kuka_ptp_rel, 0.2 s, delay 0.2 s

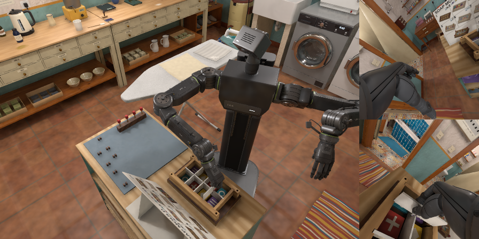R joints 88 33 -101 100 78 -40 10, 526 -10 934, 3 2 -100, 49 87 3, 0, tips 13 32 105, 20 43 106, 5 46 106, -8 36 48, -18 35 44. L joints 148 90 -124 130 81 -80 40, 418 343 1117, 0 0 -100, -100 0 0, 81, tips 13 10 103, 18 -89 104, 3 -90 105, -11 -90 102, -24 -88 86. Torso joints 726. Base. Camera 1139 77 1936, -66 -29 -70, -38 93 -2

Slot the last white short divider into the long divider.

R: PTP_REL {A1 -0.70, A2 -0.55, A3 -1.40, A4 -0.80, A5 -1.01, A6 1.67, A7 0.35}
R: GRIP(0.0)
L: PTP_REL {A1 0.03, A2 -0.07, A3 0.03, A4 -0.07, A5 0.08, A6 -0.03, A7 -0.02}
